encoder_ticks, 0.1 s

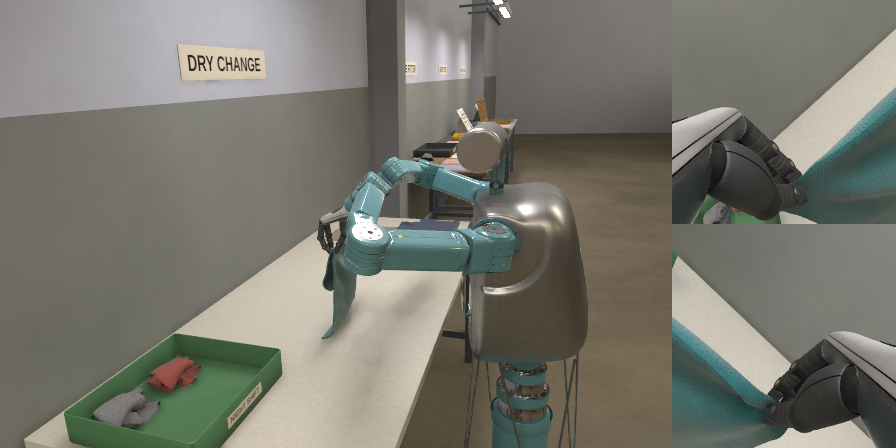R joints 113 31 -80 113 62 -93 78, 531 -83 1088, 14 0 -99, 99 2 14, 2, tips 15 38 126, 21 55 126, 5 55 127. L joints 107 39 -74 119 60 -97 75, 525 135 1085, 13 0 -99, -99 -2 -13, 1, tips 16 -34 125, 21 -49 125, 6 -51 125. Torso joints 249. Base. Camera -5 1443 1539, 35 -90 -26, -93 -35 -5
3329,2396,1133,3338,2750,991,2940,2,15,38,126,21,55,126,5,55,127,3265,2489,1210,3398,2732,948,2901,1,16,-34,125,21,-49,125,6,-51,125,249,0,0,2048

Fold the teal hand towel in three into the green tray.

3368,2385,1128,3284,2747,1015,2908,0,19,73,110,20,34,116,5,41,120,3292,2472,1220,3340,2718,962,2855,0,19,-65,111,19,-30,115,5,-42,120,246,0,0,2048
